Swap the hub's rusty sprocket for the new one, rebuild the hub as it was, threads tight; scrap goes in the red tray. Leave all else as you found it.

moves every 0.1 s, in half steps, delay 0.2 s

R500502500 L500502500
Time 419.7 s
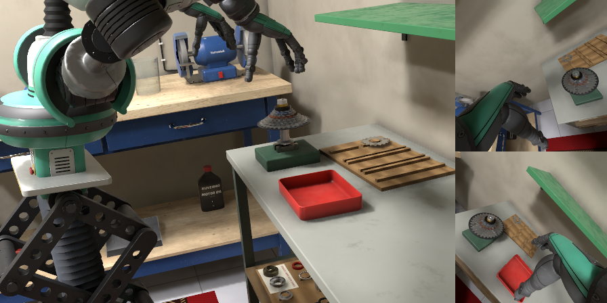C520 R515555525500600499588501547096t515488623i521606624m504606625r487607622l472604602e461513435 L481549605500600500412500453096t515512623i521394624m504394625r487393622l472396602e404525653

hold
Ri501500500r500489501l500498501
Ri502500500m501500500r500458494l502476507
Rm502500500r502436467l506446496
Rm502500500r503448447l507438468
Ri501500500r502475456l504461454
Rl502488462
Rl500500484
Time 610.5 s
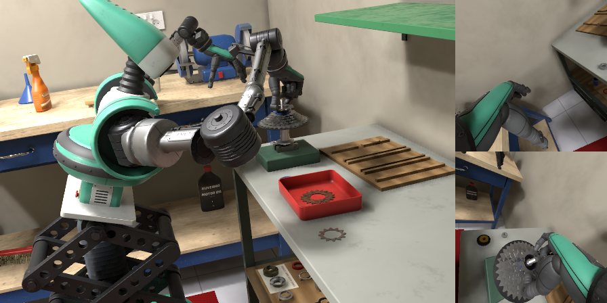C520 R523590578495600501552501585033t515514609i516579609m506545562r490543556l478542551e491577483 L486586673500600500403500476096t515512623i521394624m504394625r487393622l472396602e404586708

R500510500502506504500
R500510500502504504500
R500506500
R500504500
R501504503
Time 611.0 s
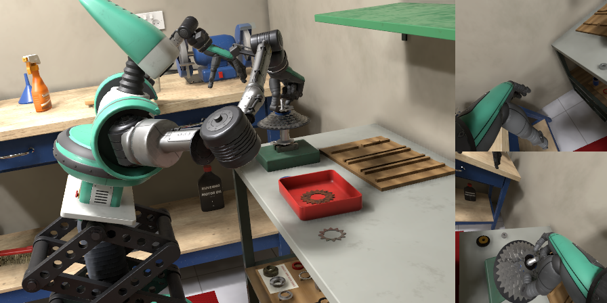C520 R524591578493600503554501584033t515514609i516579609m506545562r490543556l478542551e490577482 L486586673500600500403500476096t515512623i521394624m504394625r487393622l472396602e404586708

R499504502500496500500
R497504501500492500500
R497504498500498500500
R498502499500506500500
R499502497500512500500e494490494
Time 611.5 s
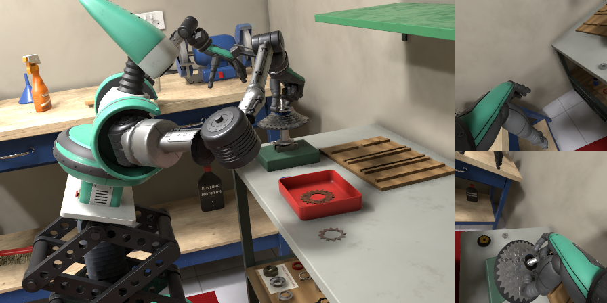C520 R523592579493600503552501585033t515514609i516579609m506545562r490543556l478542551e491578483 L486586673500600500403500476096t515512623i521394624m504394625r487393622l472396602e404586708

R501502498500510500500
R500504500500502500500
R500506500500494500500
hold
R500504500
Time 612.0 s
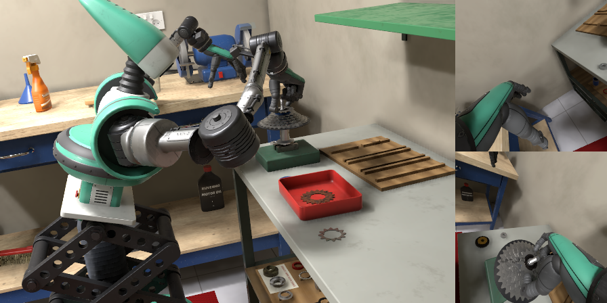C520 R523592578493600503557501582033t515514609i515579609m506545562r490543556l478542551e490577482 L485586673500600500403500476096t515512623i521394624m504394625r487393622l472396602e404586708

hold
hold
R499498502
R499494502
hold
R502500501
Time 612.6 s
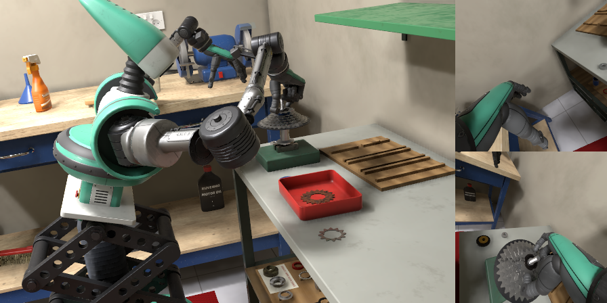C520 R524592578493600503555501584033t515514609i515579609m506545562r490543556l478542551e490577482 L486586673500600500403500476096t515512623i521394624m504394625r487393622l472396602e404586708

R499504502500494500500
R497504501500492500500
R497502501500498500500
R498502499500506500500
R499502497500510500500
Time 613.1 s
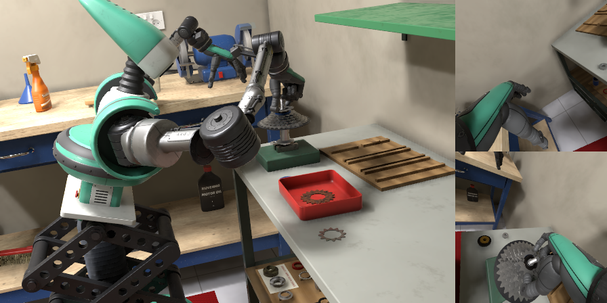C520 R523592579493600503552501586033t515514609i516579609m506545562r490543556l478542551e490577482 L486586673500600500403500476096t515512623i521394624m504394625r487393622l472396602e404586708

R501504498498510499500
R501506498498504499500
R500506500500496500500
R500504500500494500500
hold
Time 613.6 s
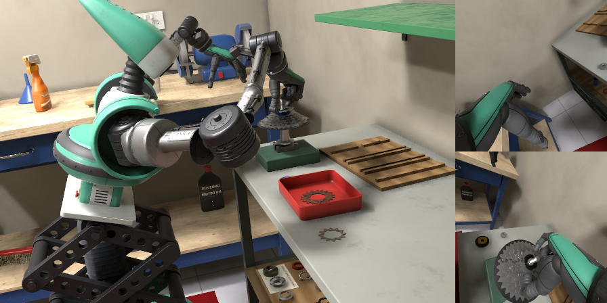C520 R524592578493600503557502582033t515514609i516579609m506545562r490543556l478542551e490577482 L486586673500600500403500476096t515512623i521394624m504394625r487393622l472396602e404586708

hold
R499498502
R499494502
R498490499
R498490499
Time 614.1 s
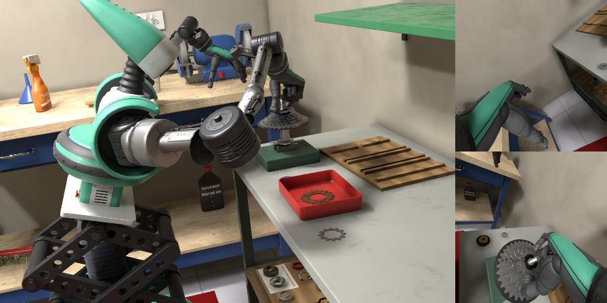C520 R524592578493600502554502584033t516514609i516579609m506545562r490543556l478542551e490577482 L486586673500600500403500476096t515512623i521394624m504394625r487393622l472396602e404586708

hold
hold
R500500500
hold
hold
hold
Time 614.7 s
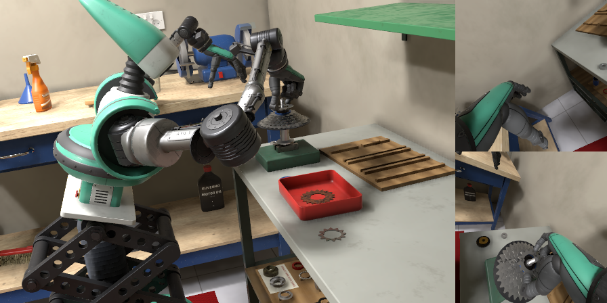C520 R523590578493600502554502584033t516514609i516579609m506545562r490543556l478542551e490576483 L486586673500600500403500476096t515512623i521394624m504394625r487393622l472396602e404586708

R500508500505496508500
R503512499506494513500
R504512498506496510500
hold
R500504500
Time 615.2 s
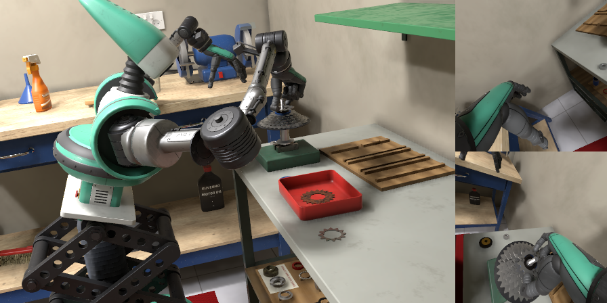C520 R524591578488599505552502585033t516514609i516579609m506545562r490543556l478542551e491578483 L486586673500600500403500476096t515512623i521394624m504394625r487393622l472396602e404586708

R501504503
R499506502500494500500
R496504502500492500500
R497504501499498502500
R498502499500506500500
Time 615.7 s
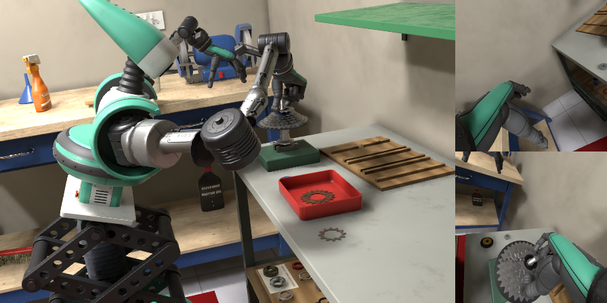C520 R524592578487599505550502587033t516514609i516579609m506545562r490543556l478542551e491578482 L485586673500600500403500476096t515512623i521394624m504394625r487393622l472396602e404586708

R499502497500510500500
R501502498500510500500
R501504498500504500500
R500506500500496500500
R500506500500494500500
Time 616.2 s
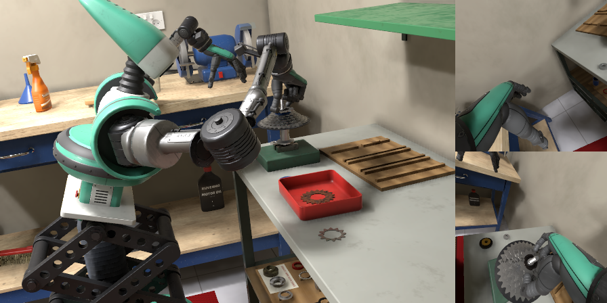C520 R524592578487599506554502584033t516514609i516579609m506545562r490543556l478542551e490578482 L485586673500600500403500476096t515512623i521394624m504394625r487393622l472396602e404586708

hold
hold
hold
hold
R500504500t499507499i501493499
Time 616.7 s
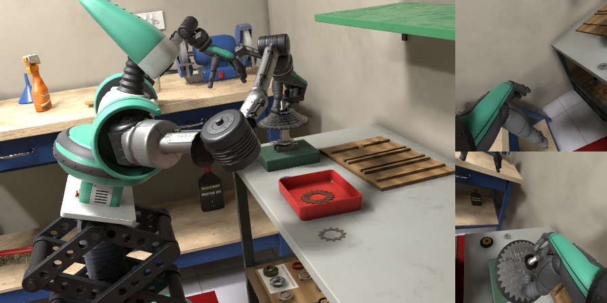C520 R524593578487599506552502585033t516514609i516579609m506545562r490543556l478542551e490579482 L486586673500600500403500476096t515512623i521394624m504394625r487393622l472396602e404586708

Rt500502500i500498500
Rt500499501i500501501
Rt500498502i500502502
Rt500498502i500502503
Rt500498502
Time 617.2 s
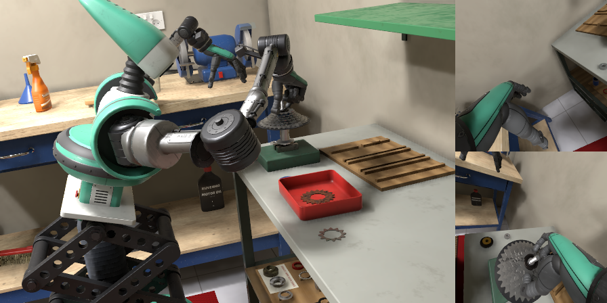C520 R524593578487599506552502585033t516514609i516580610m506545562r490543556l478542551e490579482 L486586673500600500403500476096t515512623i521394624m504394625r487393622l472396602e404586708

Rt500498504i500502504
R497498501t499498504i500502504
R497494501t498498503
R498484499t498497503
R500470500t501499501m500499505r500500503l500498503e501480505
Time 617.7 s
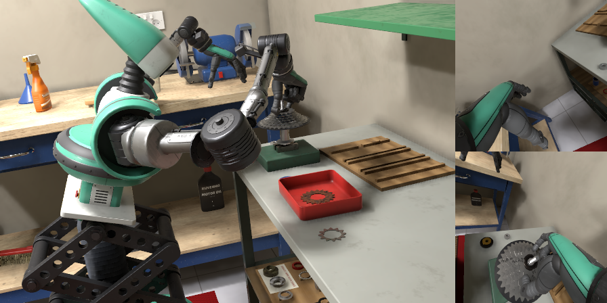C520 R524593578487599506552502585038t515511614i515584615m506545562r490543556l478542551e490579482 L486586673500600500403500476096t515512623i521394624m504394625r487393622l472396602e404586708

R498448499t501500500m500499506r500499504l501497505
R498434492498500499500t501503496i500497496m500498511r500498510l501497508
R495444462498500496500t501505492i500495492
R492468428498500492500t501505493r500499505
R490492399497500489500t501504495i501496496
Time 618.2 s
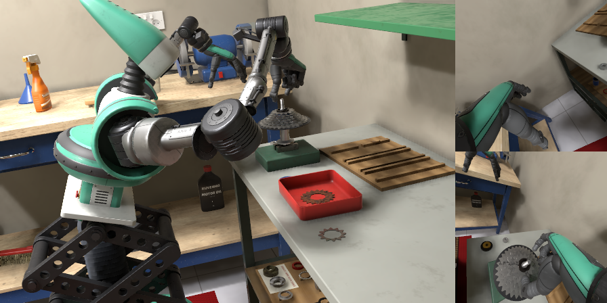C520 R523581577487599505552503585036t515511614i515582614m506543571r490541563l479539557e491574484 L486586673500600500403500476096t515512623i521394624m504394625r487393622l472396602e404587708

R489508389495500488500t501504498i501496499
R490532392494500487500t500502500i500498500
R491552402494502487500t500506498i500495498m500500498r500500498l500501499
R493580426t500501499i500499499m500501500r500500501l500500501
R496600451498500496500t500501499r500500501
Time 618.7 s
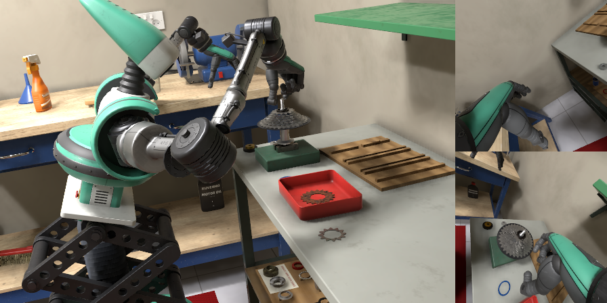C520 R521582552498600502553500585027t516517607i516576608m506543574r490540566l479539559e478578470 L486586673500600500403500476096t515512623i521394624m504394625r487393622l472396602e404587708

R499614478r500500501
R501616494m500500501
R500616500
R500612500
R498592499
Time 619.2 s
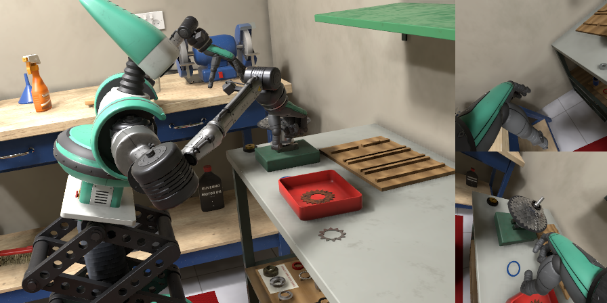C520 R520608543500600500553500585025t516519606i516575607m506544574r490540566l478539560e460584459 L486586673500600500403500476096t515512623i521394624m504394625r487393622l472396602e404587708

R500566500
R500536500
hold
hold
hold
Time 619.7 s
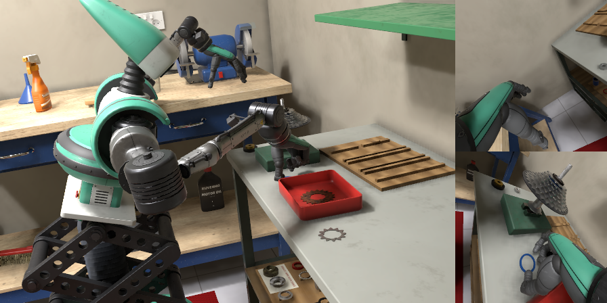C520 R520626543500600500553500585025t516519606i516575607m506544574r490540566l478539560e456586457 L486586673500600500403500476096t515512623i521394624m504394625r487393622l472396602e404587708

hold
R500510500
R502520501
R500522500
R500516500
hold
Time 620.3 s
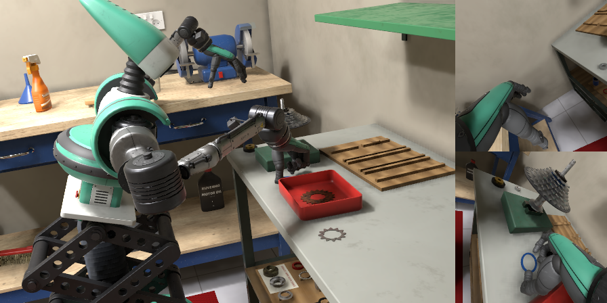C520 R521628543500600500553500585025t516519606i516575607m506544574r490540566l478539560e456586457 L486586673500600500403500476096t515512623i521394624m504394625r487393622l472396602e404587708

hold
Rt500502500i500498501
Rt501504500i501496501
Rt501504500
Ri501495500
Rt500498500i500499500
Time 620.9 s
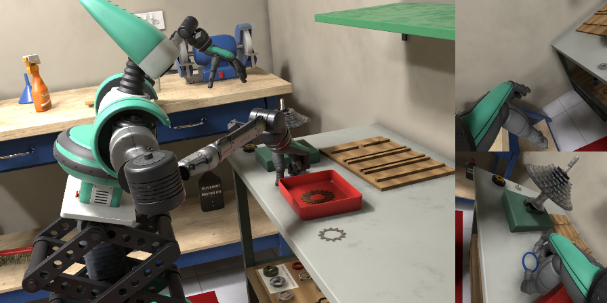C520 R521629543500600500553499585021t516521606i517572608m506544574r490540566l478539560e456586457 L486586673500600500403500476096t515512623i521394624m504394625r487393622l472396602e404587708

Rt500501500i500497499m500500498r500500498l501501498
Rt500502499i500497498m500500497r500500497
R500500500t500504499i500496499m500500497l501500497
R500494500t500504499m500500497r500500497l501500497
R500490500i501495499m500500497r500500497
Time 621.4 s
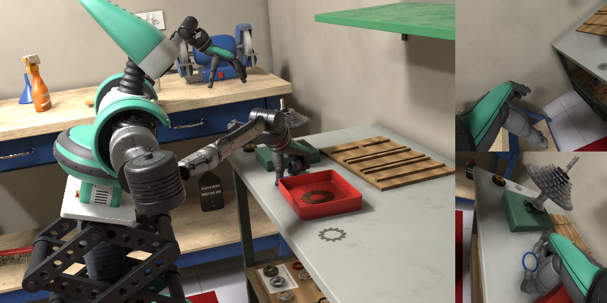C520 R520629543500600500553500585021t517521606i517571607m506544572r490540564l479540558e456586457 L486586673500600500403500476096t515512623i521394624m504394625r487393622l472396602e404587708

R500490500m500500497r500500497l500500498
Rm500500497r500500497l500500498
hold
Rm500500497r500501498l500501498
hold
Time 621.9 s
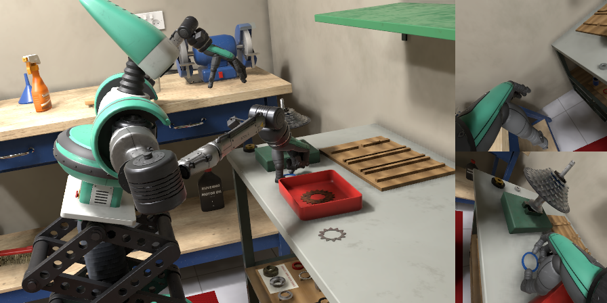C520 R521627543500600500553500585021t517521607i517571608m506544567r490540560l479539554e456586457 L486586673500600500403500476096t515512623i521394624m504394625r487393622l472396602e404587708

R500498500
R498482499m500501499r500501499l500501499
R498462499499502502500
R500436500
R500416500501500503500
R500398500502498504500
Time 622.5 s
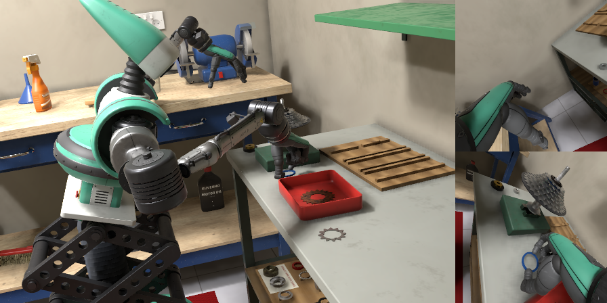C520 R520623543500600500553500585021t517521607i517571608m506545565r490542558l478541552e456586457 L486586673500600500403500476096t515512623i521394624m504394625r487393622l472396602e404587708

R500388500e536486514
R500384504502500504500e544478519
R500386512e551472528 Le503502502
R501398533501500505500
R505412559
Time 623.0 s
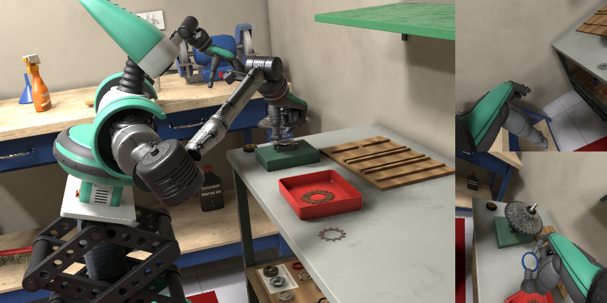C520 R521597543498600502553500585021t517521607i517571608m506545565r490542558l478541552e464583460 L486586673500600500403500476096t515512623i521394624m504394625r487393622l472396602e403586707

R509436587502500504500
R508464605502500504500
R506486611e567470572
R510498606502500501500e554470569
R507514583502500501500
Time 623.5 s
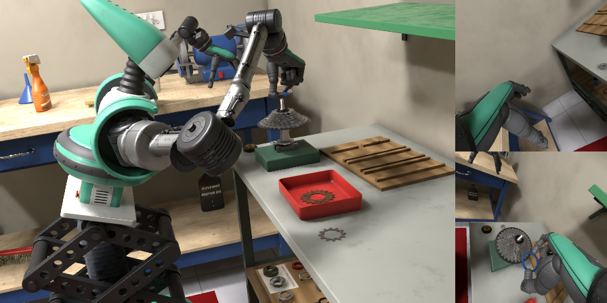C520 R522577560494600503553501585021t517521607i517571608m506545565r490542558l478541552e483575474 L486586673500600500403500476096t515512623i521394624m504394625r487393622l472396602e404586708

R504532556
R503548527
R502558508
R501558498
R499550497
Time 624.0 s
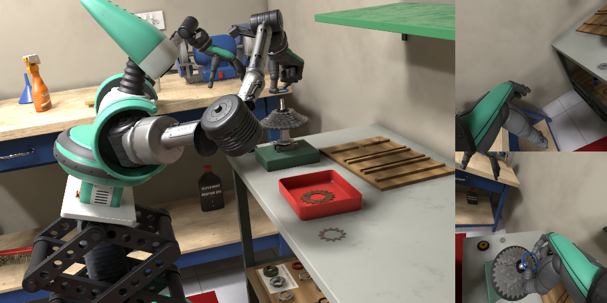C520 R524581578493600503553501585021t517521607i517571608m506545565r490542558l478541552e492573485 L486586673500600500403500476096t515512623i521394624m504394625r487393622l472396602e404587708

R498530499
R500514500
hold
hold
R498506499
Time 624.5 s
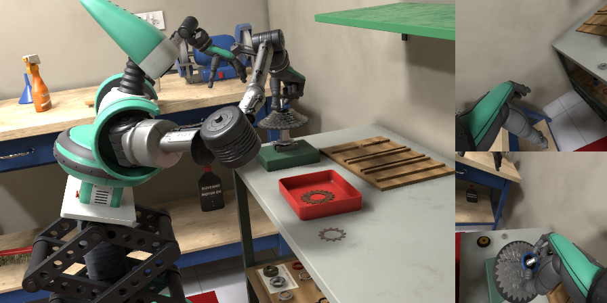C520 R524591578493600504553501585021t517521607i517571608m506545565r490542558l478541552e490577482 L486586673500600500403500476096t515512623i521394624m504394625r487393622l472396602e404587708

R498508499
R498508499
R500506500
R500508500
R500510500
